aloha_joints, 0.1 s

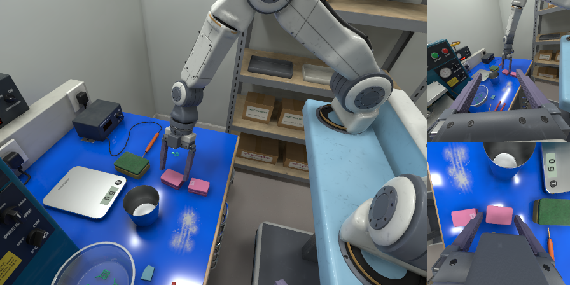R joints -11 49 107 50 24 -112, 713 -23 805, 8 33 -94, 97 -23 0, 73. L joints 77 25 126 47 96 14, 494 327 1081, 57 -79 -23, -82 -55 -13, 80. Torso joints 693. Camera 533 380 1344, 12 -72 -69, -97 -23 7
[1.348, 0.439, 2.203, 0.824, 1.679, 0.236, 1.00, -0.195, 0.848, 1.869, 0.874, 0.415, -1.952, 0.91, 0.693]

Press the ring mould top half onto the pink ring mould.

[1.348, 0.439, 2.203, 0.824, 1.679, 0.236, 1.00, -0.136, 0.683, 2.012, 0.817, 0.449, -1.947, 0.91, 0.693]
